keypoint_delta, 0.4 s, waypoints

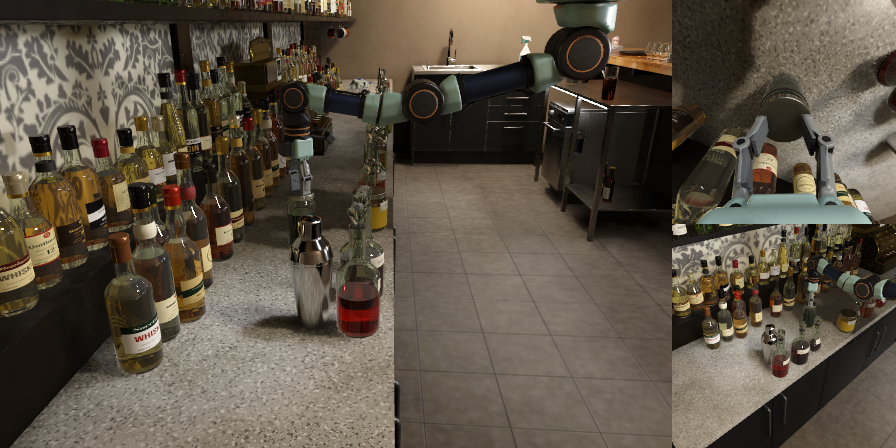R -102 397 1288, 0 100 -1, 56 0 -83, 47. Base. Camera 560, -1 36 93, 100 2 0

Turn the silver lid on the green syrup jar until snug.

R500467500483501531518501472 B500500500
